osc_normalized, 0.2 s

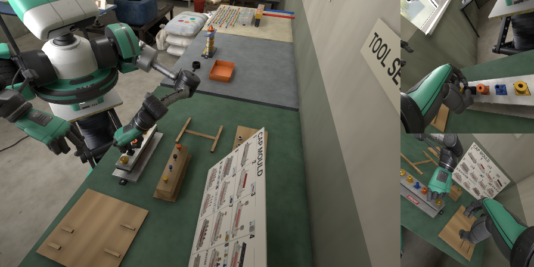R 436 -133 235, 0 1 -100, 71 70 0, 39, tips 14 20 124, 24 74 125, 6 74 125, -10 40 66, -22 39 60. L 402 32 93, -1 -4 -100, 44 90 -4, 4, tips 18 -33 106, 18 -59 108, 6 -45 63, -10 -43 56, -22 -42 51. Base. Camera 968 -104 702, -56 46 -70, 60 80 4

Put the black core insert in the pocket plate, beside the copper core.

[0.000, 0.000, 0.000, 0.000, 0.000, 0.000, 0.19, 0.000, 0.000, 0.000, 0.000, 0.000, 0.000, 0.000, 0.000, 0.000, 0.000, 0.000, 0.000, 0.000, 0.000, 0.000, 0.006, 0.002, -0.038, 0.000, 0.000, 0.000, 0.99, 0.000, 0.000, 0.000, 0.000, 0.000, 0.000, 0.000, 0.000, 0.000, 0.000, 0.000, 0.000, 0.000, 0.000, 0.000, 0.000, 0.000, 0.000]
